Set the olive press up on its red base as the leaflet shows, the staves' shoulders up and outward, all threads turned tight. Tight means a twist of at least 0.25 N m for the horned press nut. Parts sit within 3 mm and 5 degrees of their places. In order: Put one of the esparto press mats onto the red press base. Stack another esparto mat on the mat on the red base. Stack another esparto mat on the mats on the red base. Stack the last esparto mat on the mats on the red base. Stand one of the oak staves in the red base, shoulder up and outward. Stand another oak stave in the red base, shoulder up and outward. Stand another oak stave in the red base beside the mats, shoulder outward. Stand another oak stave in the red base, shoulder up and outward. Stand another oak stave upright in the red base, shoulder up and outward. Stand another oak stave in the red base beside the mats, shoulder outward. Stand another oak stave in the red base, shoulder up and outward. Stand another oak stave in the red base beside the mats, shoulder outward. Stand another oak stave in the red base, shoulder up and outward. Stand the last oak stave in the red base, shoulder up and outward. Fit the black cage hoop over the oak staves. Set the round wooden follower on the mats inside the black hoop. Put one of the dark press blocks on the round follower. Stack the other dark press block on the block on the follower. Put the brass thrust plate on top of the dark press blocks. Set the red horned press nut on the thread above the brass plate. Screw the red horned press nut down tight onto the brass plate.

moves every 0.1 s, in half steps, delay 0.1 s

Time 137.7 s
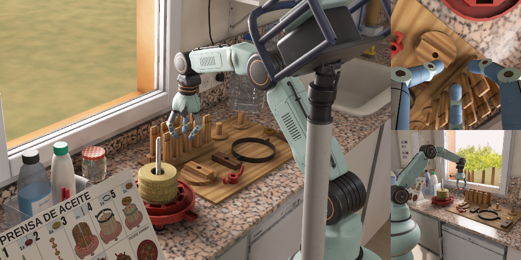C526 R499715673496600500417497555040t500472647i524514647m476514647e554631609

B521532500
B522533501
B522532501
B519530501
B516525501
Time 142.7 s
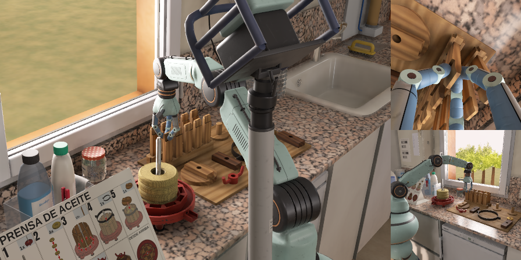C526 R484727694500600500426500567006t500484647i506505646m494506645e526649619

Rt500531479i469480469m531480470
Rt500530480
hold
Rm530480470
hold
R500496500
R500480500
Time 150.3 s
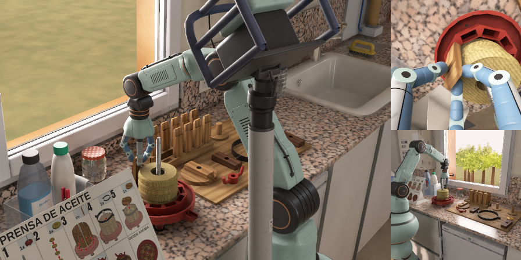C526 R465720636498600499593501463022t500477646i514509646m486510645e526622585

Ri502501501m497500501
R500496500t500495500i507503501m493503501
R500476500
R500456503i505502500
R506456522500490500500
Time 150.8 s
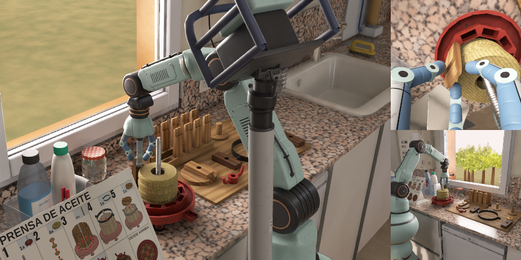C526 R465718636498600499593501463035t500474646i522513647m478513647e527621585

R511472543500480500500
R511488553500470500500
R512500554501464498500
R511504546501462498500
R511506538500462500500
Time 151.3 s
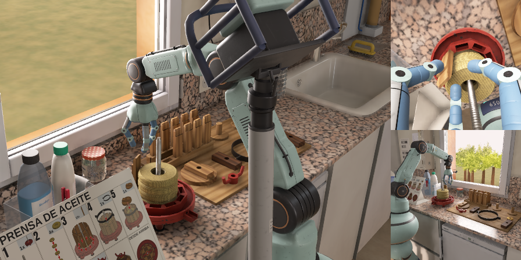C526 R467711646499600499599501483040t500472646i524514647m476514647e527623589

R511506533500462500500
R510506530500462500500
R510504527502462501500
R511504526503462500500
R511504523501462498500
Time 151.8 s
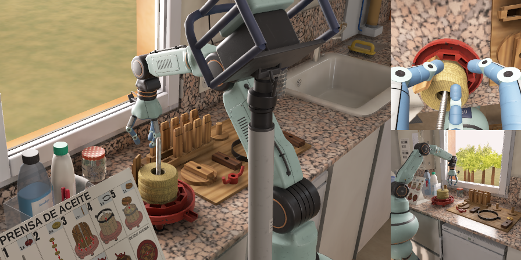C526 R470712655499600499598501519040t500472646i524514647m476514647e527626594

R509504522500460500500
R509504522500460500500
R509504522500462500500
R509502522500462500500
R509502519500462500500
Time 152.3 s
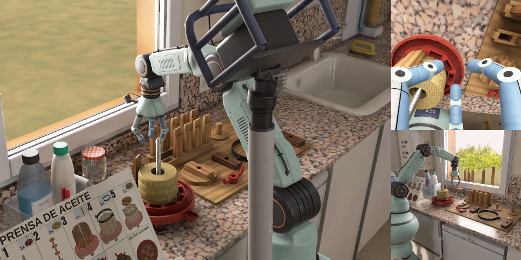C526 R472713661500600499585501553040t500472646i524514647m476514647e526628598

R509502519500462500500
R510502520500462500500
R510504520500462500500
R509504519500462500500
R509502519502462501500
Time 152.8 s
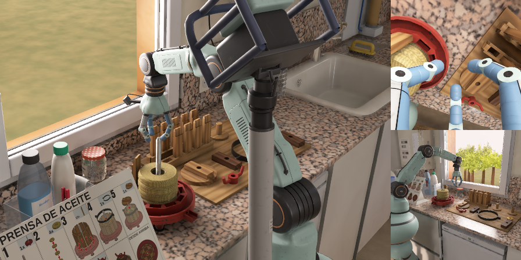C526 R475714667500600499560501580040t500472646i524514647m476514647e527630601

R510500520502462501500
R511500518500462500500
R510502520500460500500
R510502520500460500500
R510502520500462500500
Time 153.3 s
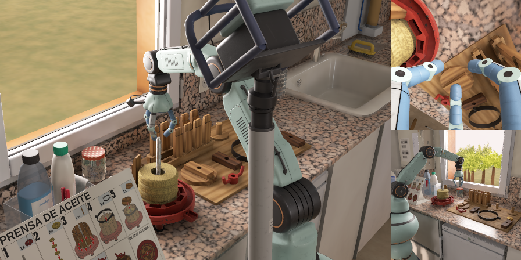C526 R478714672500600499528501596040t500472646i524514647m476514647e527632604

R512500521500462500500
R513500522500462500500
R512502524500462500500
R512502524500462500500
R513500527501460498500
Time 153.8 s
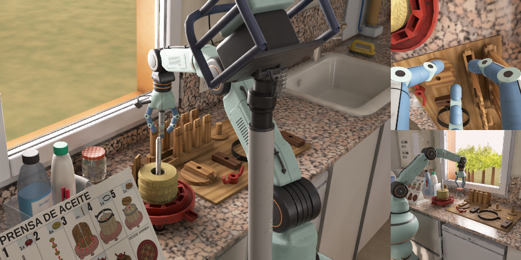C526 R481715678500600499492501600040t500472646i524514647m476514647e528635608

R514500528501462498500
R516502529500462500500
R518500533502462501500
R520500540502462501500
R521502543500462500500
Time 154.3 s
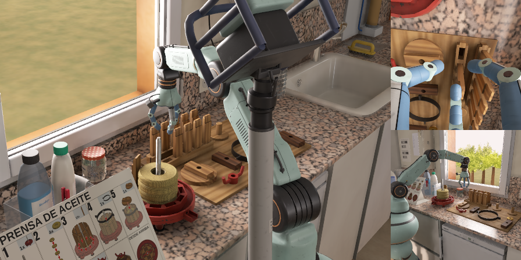C526 R485715686500600500457500590040t500472646i524514647m476514647e528639612

R525506553500462500500
R528510560500464500500
R527518557500472500500
R521524545500480500500
R511518526502490501500
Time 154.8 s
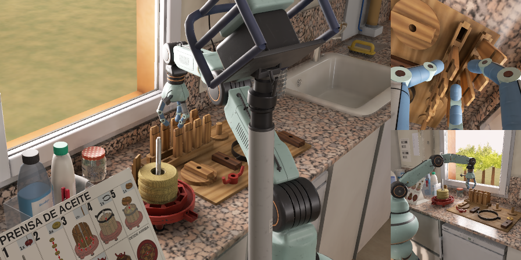C526 R491717700500600499430501572040t500472646i524514647m476514647e530651623

hold
hold
hold
hold
R499520502501498498500
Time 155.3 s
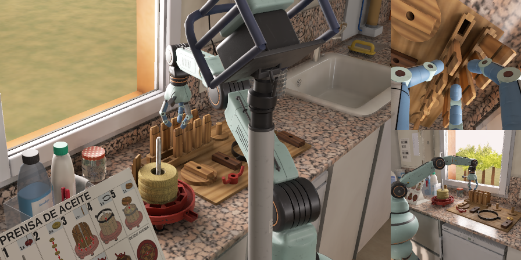C526 R493719703500600500427500568040t500472646i524514647m476514647e530654625

R499538502
R499540502500498500500
R499530502
R500516500
R500506500
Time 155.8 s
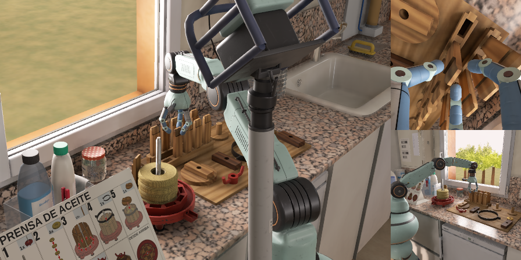C526 R493727704500600500426500567040t500472646i524514647m476514647e530655625

hold
Rt500505500i495497500m505497500
hold
Rm505497500
Rt500505500i495497500m505497500
Ri495497500m505497500
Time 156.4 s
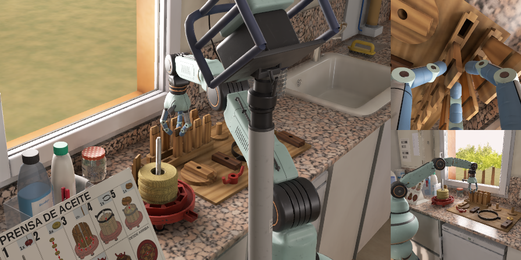C526 R493727704500600500426500567030t500477646i520511647m480511647e530655625

Rt500504500i495497500m505497500
Rt500505500i495497500m505497500
Ri495497500m505497500
Rt500505500i495497499m505497499
Rt500499500i495497499m506497499
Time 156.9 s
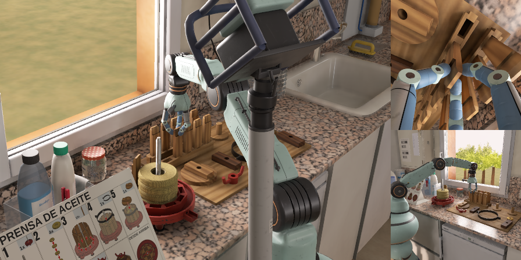C526 R493727704500600500426500567016t500483647i513508647m487508647e530655625

Rt500501499i499499499m502499499
Rt500513493i486491491m514491491
Rt500525486i475484480m525484480
Rt500532479i468480470m531480470
Ri472481473m528480473
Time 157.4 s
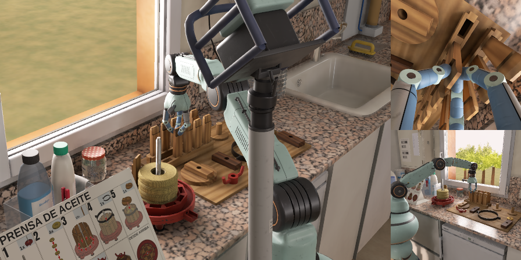C526 R493727704500600500426500567005t500485646i506505644m494505644e530655625

Rt500529480i471481471m529481471
Rt500528481
hold
hold
R500480500
R500462500
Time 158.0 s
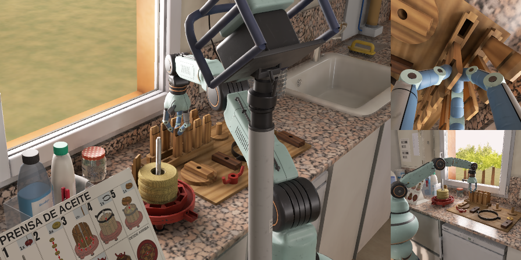C526 R493727704500600500426500567003t500486645i505506644m495506644e530655625

R501452498
R498452496500502500500
R485452476499510502500
R472458454499520502500
R461470439498530503500
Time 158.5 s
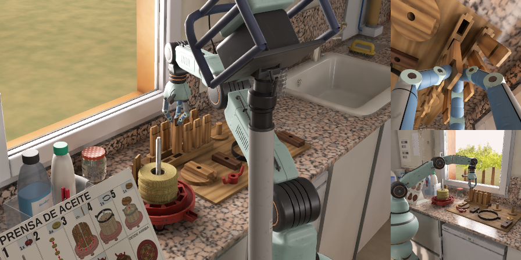C526 R492717703500600500427500568003t500486645i505506644m495506644e530652623

R453484436498534503500
R451492439498538503500
R453496443498538503500
R458496449496538502500
R458496452496538502500
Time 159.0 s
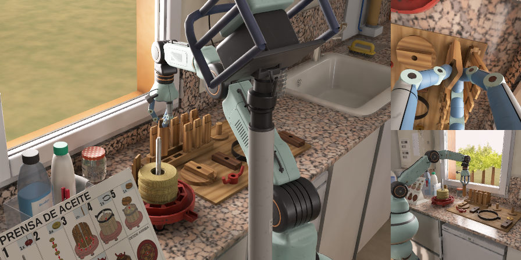C526 R479711685497600499453499589003t500486645i505506644m495506644e527640612

R462496454496538502500
R463496455497538500500
R465496457497538500500
R468496459497536500500
R470496460497536500500
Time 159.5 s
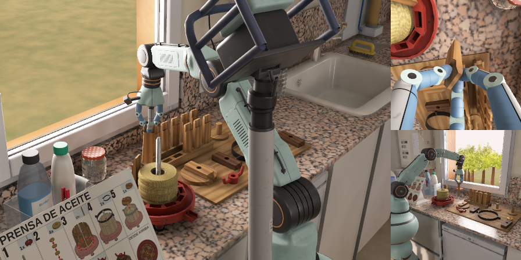C526 R469710673496600498488501599003t500486645i505506644m495506644e524636606

R470496460497538500500
R470496460497538500500
R473496460497538500500
R476496462497538500500
R476494462498538499500
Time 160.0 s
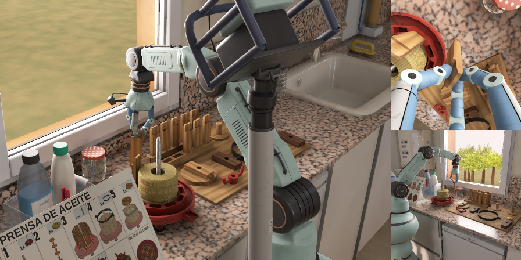C526 R461709662495600498523503597003t500486645i505506644m495506644e522632600

R477494461498538499500
R480494460498538499500
R481496461498538499500
R481496461498538499500
R485494459498538499500
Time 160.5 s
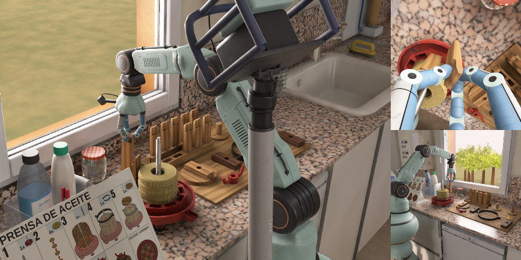C526 R455708651495600498555504583003t500486645i505506644m495506644e521630594

R489494457498538499500
R492494457498538499500
R495494456500538497500
R502496454498538496500
R510496450498538496500
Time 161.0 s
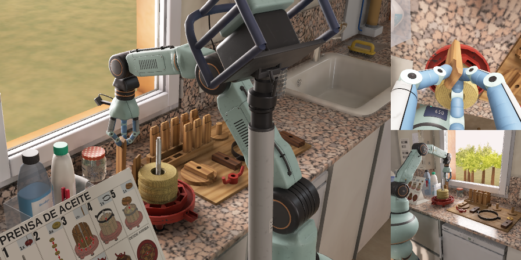C526 R453707640496600499581504558003t500486645i505506644m495506644e521626588

R525498446500538497500
R539504444501536496500
R545516456501526496500
R540524473500516497500
R524518488
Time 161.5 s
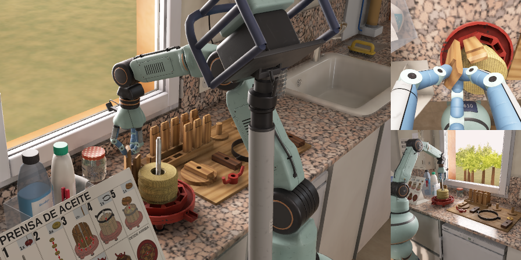C526 R460708626499600500596501530003t500486645i505506644m495506644e528618579

R508506496
R500500500500500500500
hold
R500500500
R502506501
R503514502
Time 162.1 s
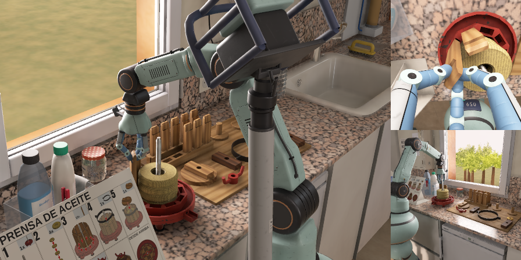C526 R463710625500600500596500526003t500486645i505506644m495506644e530617578

R503518502
R502520501
R500522500
R500524500
R500524500
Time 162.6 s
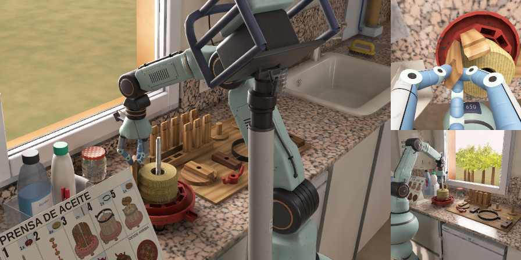C526 R464715625500600500596500527003t500486645i505506644m495506644e529618579

R500522500
R500514500
hold
hold
Rt500522487i477484480m523484480
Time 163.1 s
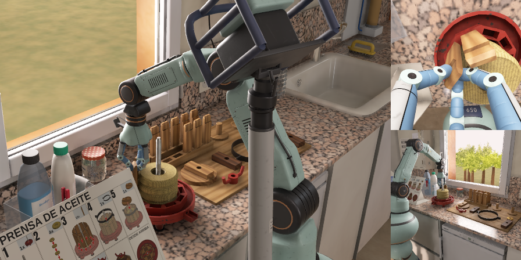C526 R464719625500600500596500527004t500485645i505506644m495506644e528619580

Rt500508496i491494494m509494494
Rt500499500i501500500m499500500
Rt500497500i503502500m497502500
Rt500496500i504502500m496502500
Rt500493500i509504501m491504501
Rt500493501i510504502m490504502
Rt500498501
R500496500t500496500i509504501m491504501
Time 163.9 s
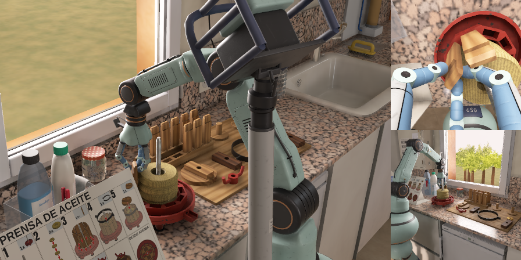C526 R464720625500600500596500527021t500477646i513510645m486510645e528619580

R500476500t500496500i508503501m492503501
R499454504500502500500
R495444526501506498500
R491448556500510497500t500499500
R494464585500516497500
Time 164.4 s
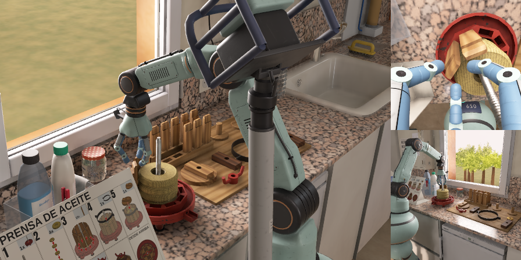C526 R463711627500600500597500525038t500473647i523513647m477513647e529618580

R502482601501524496500
R512498601502532494500
R523506594504536495500
R531510583505536496500
R537510575505536496500
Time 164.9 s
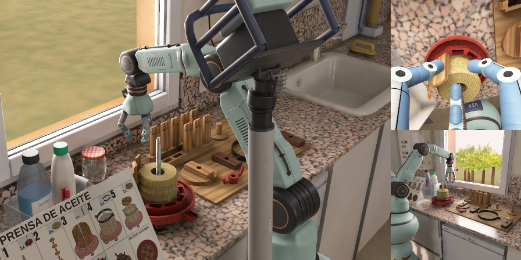C526 R465707652504600500600496500039t500472646i524514647m476514647e524627593

R541512573507538498500
R545514573507538498500
R548514573507536498500
R553512576506536499500
R559512578506536499500
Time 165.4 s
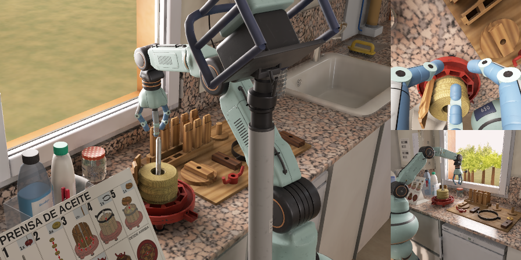C526 R476710673507600503594495466039t500472646i524514647m476514647e525633603

R562512581507534500500
R565512588507532500500
R565514588506526502500
R562516588504522501500
R559518586504518501500
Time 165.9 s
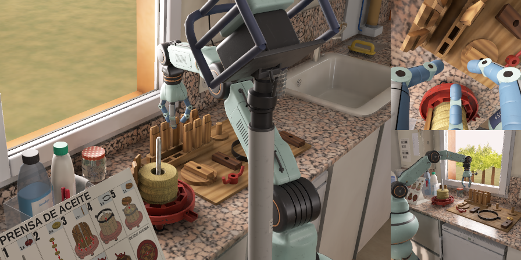C526 R493713695507600506579498439039t500472646i524514647m476514647e530642616

R545526571504512501500
R529530549503506502500
R512518524
hold
R500500500
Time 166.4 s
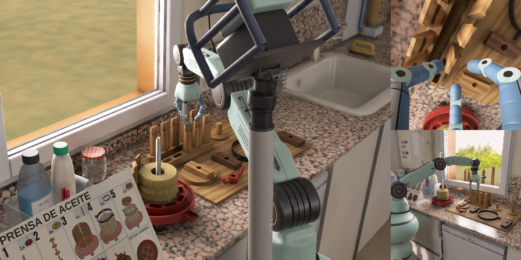C526 R503719711506600507573500432039t500472646i524514647m476514647e533655627

hold
R500504500
R497520500
R497538500501498498500
R497542500
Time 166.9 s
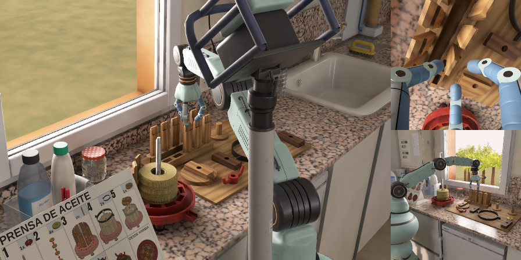C526 R503721711507600507573500432039t500472646i524514647m476514647e533655627

R500532500
R500516500
R500504500
hold
Rt500505500i496497500m505497500
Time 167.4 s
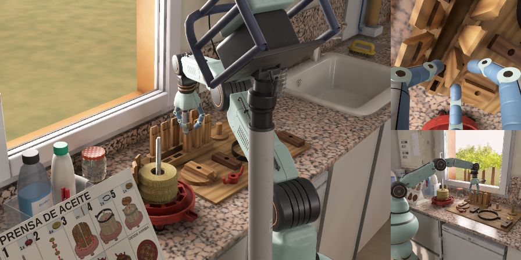C526 R503728711507599508574500432039t500472646i524514647m476514647e532656627

hold
Rt500505500i495497500m505497500
Rt500505500i495498500m505497500
Rt500505500i495498500m505497500
Rt500505500i495498500m505497500
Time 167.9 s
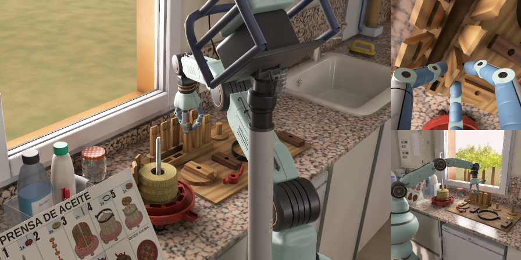C526 R503728711507599508574500432025t500479647i518510647m482510647e532656627

Rt500505500i495497500m505497500
Rt500505500i495497500m505497500
Rt500499500i495497500m501499499
Rt500499500i495497500
Ri495497500
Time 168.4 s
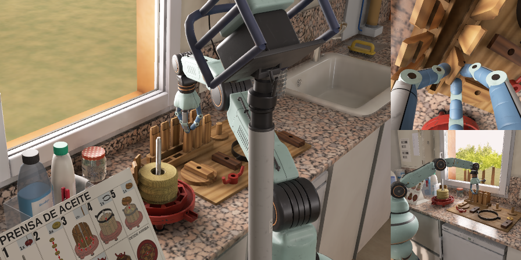C526 R503727711507599508574500432015t500482647i511507647m486508647e532656627

Ri495497499
Ri494496499
Rt500507497i493495496m507496497
Rt500519490i480488484m522488486
Rt500529482i470482471m533481473
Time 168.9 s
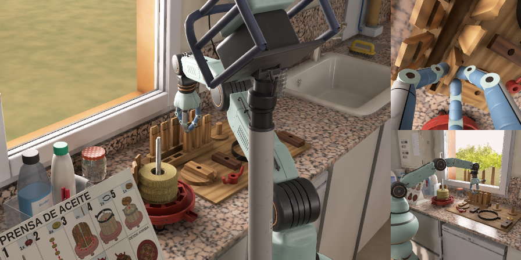C526 R503728711507599508574500432010t500482647i505504646m487508646e532656627

Rt500530481i474482474m531480472
Rt500524486i486486487m525483480
Rt500523488i489486489
Rt500525485i486484486m527480477
Rt500523487i489486489m524482480
R500496500m524481480
R500482500
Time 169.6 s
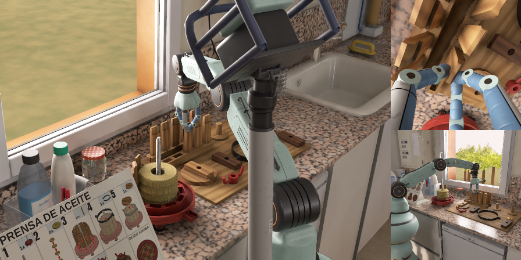C526 R503728711507599507574500432006t500484646i499503642m489508646e532656627

R502464501
R500452500t499523487i490485490m524481480
R496450495500498500500t499525485i489484488m525480478
R485458474498490499500t499528483i486482485m528479474
R474468451498478499500t499530480i482480480m532482472
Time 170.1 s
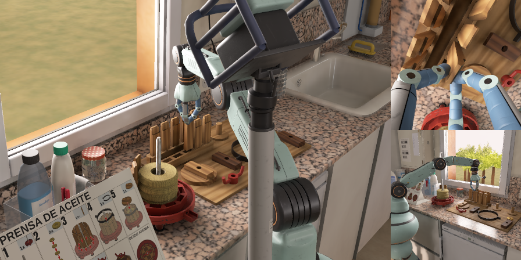C526 R503718711507599508574500433006t500484646i499503643m489506645e533654626

R470478440497468500500t499531479i481479479m533481470
R473488443496464499500t499531479i482479479
R477494453496464499500t499531479
R479496462496462499500t499530480i483478480
R482498467496462499500
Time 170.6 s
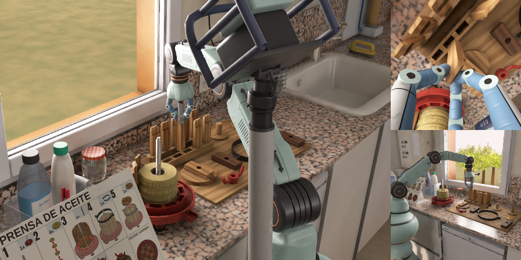C526 R496713697506600507590498456005t500484646i499504643m489506645e531641616

R484500468496462499500
R486498475496462502500t499530480i484478481m532480469
R488498476496462502500t499530480
R489498477496462499500t499530480i485478482
R490498480496462499500t499531480i485477482
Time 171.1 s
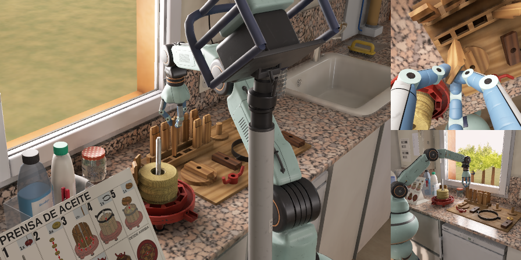C526 R492713689503600505599497490005t500484646i499503643m489506645e531636611

R489500482497462500500t499531479i486477482m533480468
R490498483497462500500t499531479
R493498482496462502500t499531479i486477483
R492500484496464502500t499530480i474481472m531483472
R492500484499462502500t499530480
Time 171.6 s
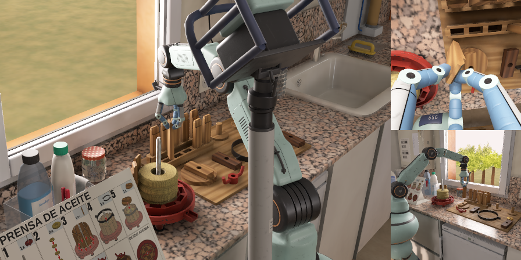C526 R489713684502600503597497526004t500484646i500503643m490505645e531634609

R492498484499462502500t499530480
R492496484497462500500t499530480
R492498484497462500500t499530480
R492500484499462502500t499530480
R492498484498462503500t499530480
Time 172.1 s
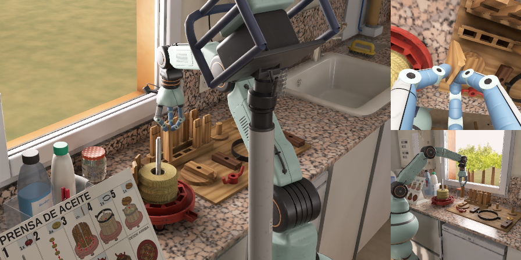C526 R487712680500600502581499558004t500484646i499504643m490505645e531632606

R492496484498462503500t499530480
R494496485499462502500t499530480
R494498485499462502500t499530480
R492498484499462502500t499530480
R490498483499462502500t499530480
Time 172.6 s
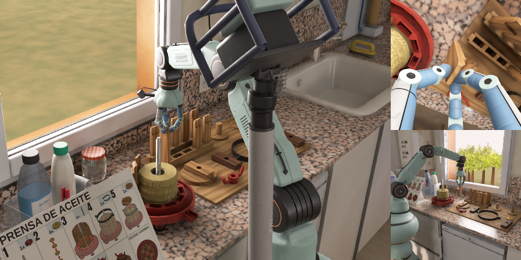C526 R485712675498600500556501583004t500484646i499504643m490505645e531630604

R490496483499462502500t499530480
R490496483499462504500t499530480
R491494481499462504500t499530480
R490494480500462503500t499530480
R490496480499462502500t499530480
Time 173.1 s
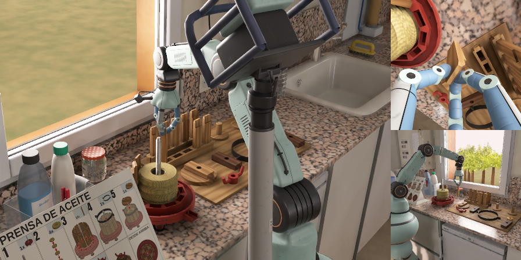C526 R482711671495600498523503597004t500484646i499504643m490505645e531628601

R488496479499462502500t499530480
R488496476500462503500t499530480
R486494472499462504500t499530480
R485492469499462504500t499530480
R485494466500462503500t499530480
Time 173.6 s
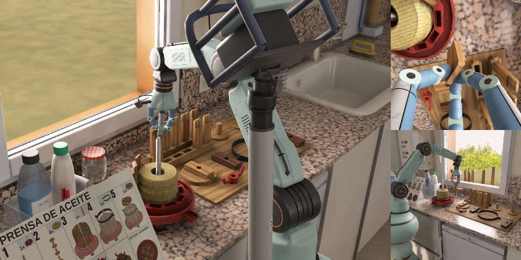C526 R479710664494600496487503599004t500484646i499504643m490505645e531626598

R481494461502462504500t499530480
R474494451502464504500t499530480
R472494444500466503500t499530480
R473504445500472503500t499530480
R476514455500480503500t499530480
